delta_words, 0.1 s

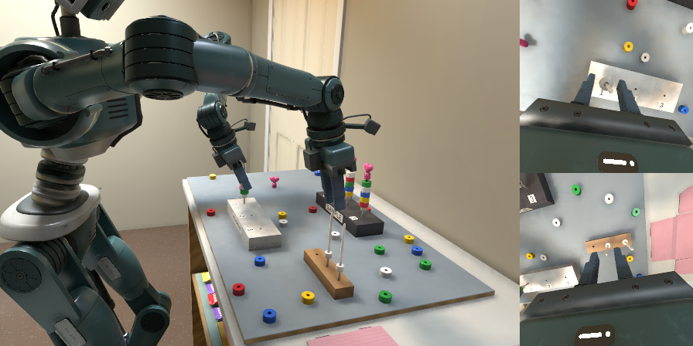R 152 275 683, 20 98 6, 30 0 -95, 28. L -34 350 984, 40 91 14, 31 1 -95, 41. Base. Camera 460, 1 31 95, 100 -2 0

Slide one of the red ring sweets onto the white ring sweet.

L left 4 up 10 tipaway 0 B500500500
